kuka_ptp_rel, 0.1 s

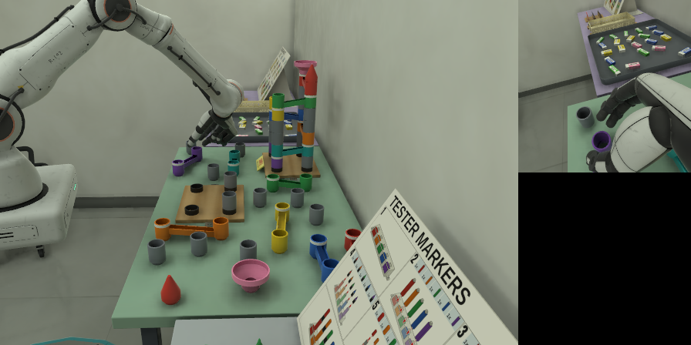R joints -24 47 86 50 57 -69, 556 457 77, -55 36 -75, 66 74 -13, 53, tips 22 29 177, 34 104 178, 9 104 178, -14 57 94, -31 56 85. Torso joints 528. Base. Camera 359 -988 556, 26 89 -38, 96 -28 0

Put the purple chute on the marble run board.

PTP_REL {A1 -1.50, A2 -2.93, A3 2.52, A4 -3.14, A5 -5.34, A6 8.71}
GRIP(53.3)
